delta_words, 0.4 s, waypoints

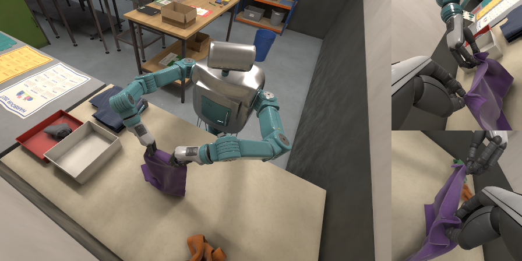R -144 666 407, 3 100 -5, 64 -6 -76, 3, tips 18 41 122, 21 58 124, 4 59 124. L -17 623 326, -25 97 2, 96 25 -11, 0, tips 12 -43 122, 21 -57 126, 4 -52 123. Base. Camera 1684, 6 79 61, 100 -7 0

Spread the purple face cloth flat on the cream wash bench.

R right 17 down 25 away 8 tipaway 1 ccw 2 tipleft 1 close 3t499512495i499491497m500496498 L right 20 down 31 away 6 cw 2 tipright 1t506487495i499513495m500502499 B500500500
